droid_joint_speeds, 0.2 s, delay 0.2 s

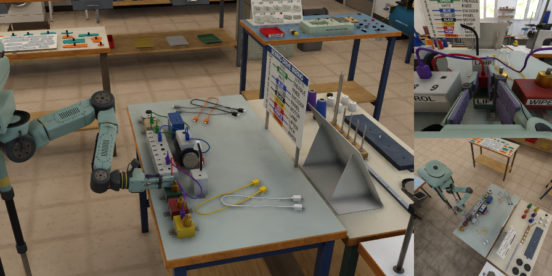R joints -34 101 110 133 -7 -100 66, 771 -137 68, 99 11 -13, 11 -99 0, 18. Torso joints 582. Base. Camera 683 -1609 1060, 14 86 -49, 99 -15 1

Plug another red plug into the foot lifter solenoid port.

[0.00, 0.00, 0.02, 0.00, 0.02, -0.01, 0.00, 0.93, 0.001, 0.000, 0.000, 0.00]
